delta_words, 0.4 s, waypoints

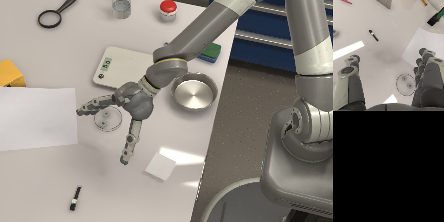R -123 1189 760, -61 71 -35, -62 -16 77, 152, tips 0 -92 176, 30 90 178, 0 90 178, -30 90 178. Camera 1307, 3 82 58, 100 -4 0

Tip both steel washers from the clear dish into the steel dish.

R left 11 down 32 away 79 tipnear 1 cw 9 tipleft 5
